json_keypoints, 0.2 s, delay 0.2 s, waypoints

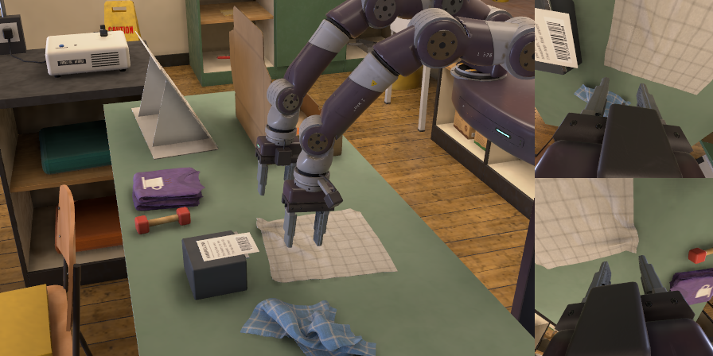R 588 -134 98, 11 0 -99, 99 1 11, 52. L 587 87 98, 11 3 -99, -99 0 -11, 52. Base. Camera 924 1137 815, -22 -86 -47, -97 25 -1
{"right": {"points": [574.7, -134.1, 217.3, 552.1, -134.8, 94.1, 623.4, -134.1, 101.9]}, "left": {"points": [573.6, 84.2, 217.2, 551.1, 87.5, 94.0, 622.3, 87.2, 101.9]}, "base": [0.0, 0.0, 0.000]}

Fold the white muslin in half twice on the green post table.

{"right": {"points": [525.2, -127.6, 224.8, 489.6, -128.0, 104.1, 565.3, -127.3, 105.5]}, "left": {"points": [518.4, 85.9, 224.5, 488.2, 86.2, 102.5, 562.7, 86.0, 106.9]}, "base": [-0.2, -0.3, 0.000]}
